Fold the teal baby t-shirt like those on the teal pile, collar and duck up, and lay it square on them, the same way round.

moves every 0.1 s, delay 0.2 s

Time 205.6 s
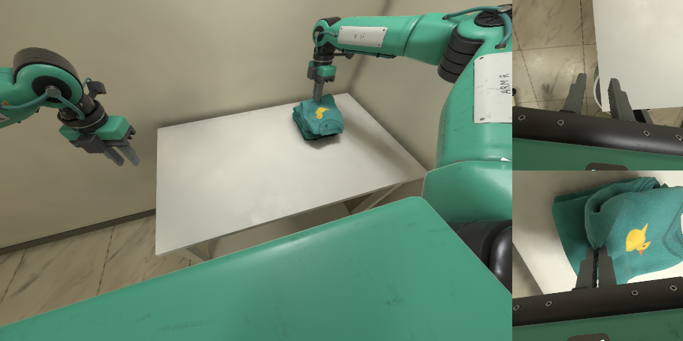C555 R559609410506598479527479406004e604535343 L419592322500600500600500503030e350542259

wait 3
R500499501
R499500503501500500500
R498502505
R498503506501500500500
R498503506501500500500
R498503506502500500500e490501506
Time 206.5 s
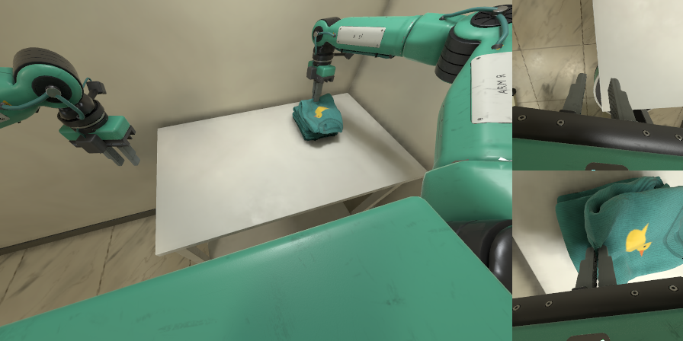C555 R559610412506598480527479406004e603535343 L419592322500600500600500503030e350542259

R498504506
R498504505
R498504504501500500500
R498503504
R499502503502500501500
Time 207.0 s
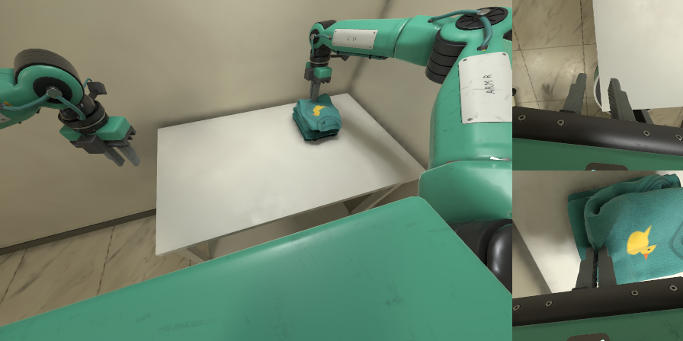C555 R558613415506598482527481406004e599536345 L419592322500600500600500503030e350543259

R500502502
hold
hold
hold
hold
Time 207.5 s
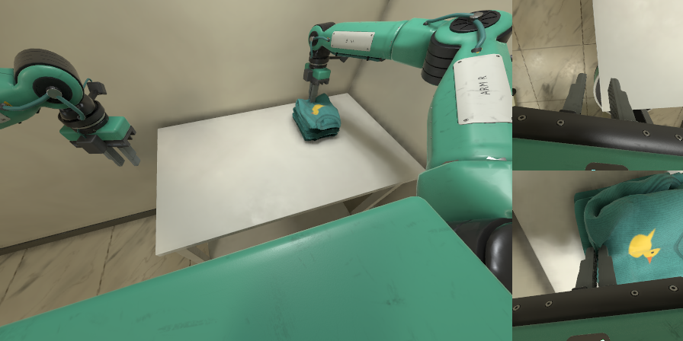C555 R557614417505599484528483405004e599537346 L419592322500600500600500503030e350543259

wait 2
R499499501501500500510
R498499503501501500518
R497499504502501500500
R498499504502500501509
R498498504503500501500
R499498504503500501507
R499498504
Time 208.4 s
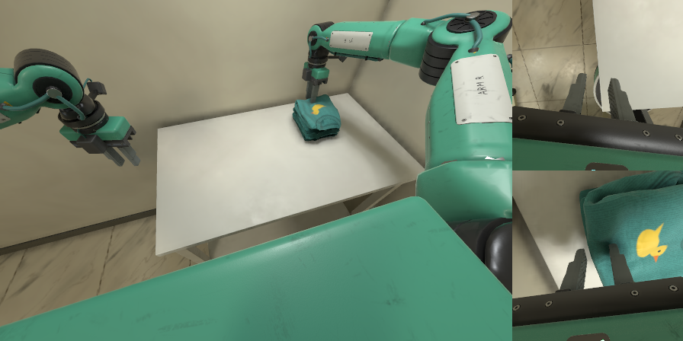C555 R556615419504599486527485405031e598537346 L419592322500600500600500503030e350543259

R499499503502500500500
R499499502
R500498500
hold
hold
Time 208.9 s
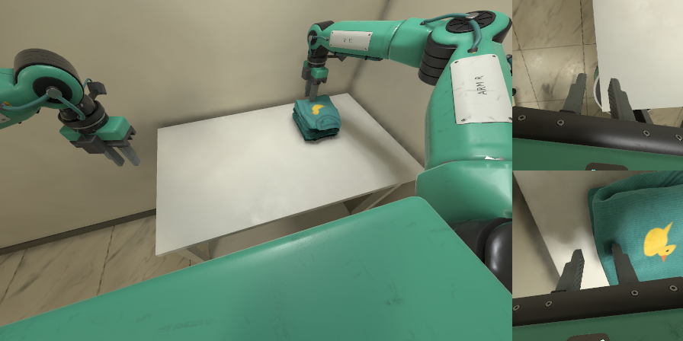C555 R556614421504599490527489404038e597538346 L419592322500600500600500503030e350543259

R500496499501500501500
R500493499
R500491499
R499489499502500500500
R500487499
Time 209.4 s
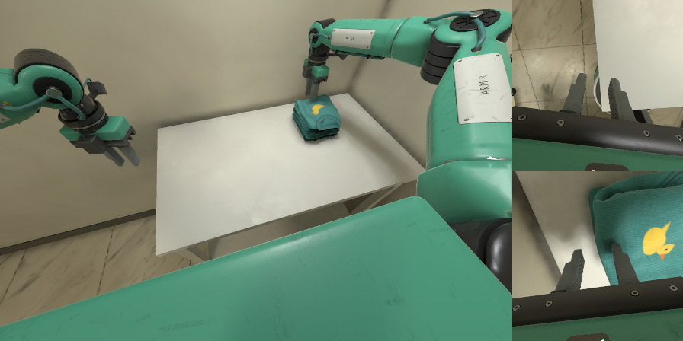C555 R556613421503600490527490404038e598537346 L419592322500600500600500503030e350543259

R501485497502500501500
R502483495
R503480492501500501500
R503477488502500500500
R504475485502500500500
